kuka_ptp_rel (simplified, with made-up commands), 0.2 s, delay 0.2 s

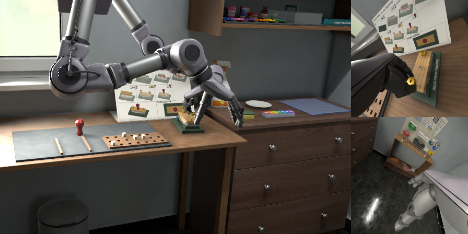R joints -19 28 129 16 -71 18, 385 -348 1072, 0 0 -100, 100 0 0, 96, tips 15 -12 123, 26 105 124, 5 106 125, -16 106 122, -40 102 103. L joints 31 -2 37 -25 -97 143, 461 344 896, 0 1 -100, 75 -66 0, 19, tips 15 -30 125, 22 -64 125, 5 -64 126, -12 -43 56, -28 -40 51. Torso joints 668. Base. Camera 81 -1423 1413, 16 94 -29, 99 -15 6

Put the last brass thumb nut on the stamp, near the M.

R: PTP_REL {A1 -0.06, A2 0.07, A3 0.02, A4 0.01, A5 0.03, A6 0.05}
L: PTP_REL {A1 -0.14, A2 -0.07, A3 0.03, A4 -0.03, A5 0.06, A6 0.08}
L: GRIP(4.2)
